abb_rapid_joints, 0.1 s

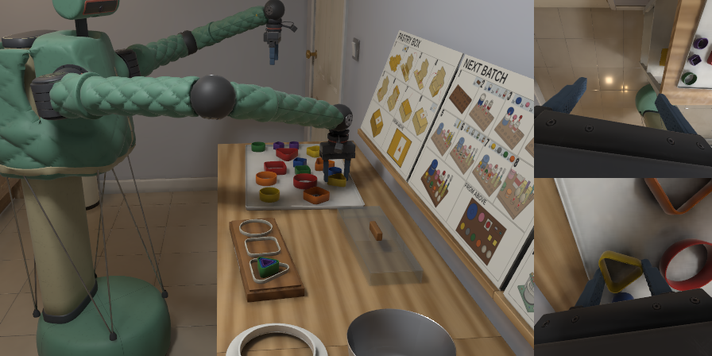R joints 97 20 -112 74 -78 73 -55, 927 -34 34, 0 0 -100, -96 -28 0, 58. L joints 99 82 -78 106 -83 109 -154, 630 609 314, 0 0 -100, 0 -100 0, 110. Torso joints 603. Base. Camera 930 -1704 704, -13 92 -38, 99 14 0
T_ROB_R: MoveAbsJ [97.3,19.6,-111.8,74.3,-78.3,73.2,-54.7], vmax, fine, tool0;
T_ROB_R: g_MoveTo 58.3;
T_ROB_L: MoveAbsJ [99.3,81.9,-78.3,106.1,-83.0,109.4,-154.4], vmax, fine, tool0;
T_ROB_L: g_MoveTo 110.0;
Set_torso [602.7];
Set_base [0.0,0.0,0.0];

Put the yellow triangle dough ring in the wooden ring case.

T_ROB_R: MoveAbsJ [99.3,21.0,-110.9,75.7,-77.4,75.1,-53.9], vmax, fine, tool0;
T_ROB_R: g_MoveTo 48.9;
T_ROB_L: MoveAbsJ [99.4,81.9,-78.3,106.2,-83.0,109.4,-154.4], vmax, fine, tool0;
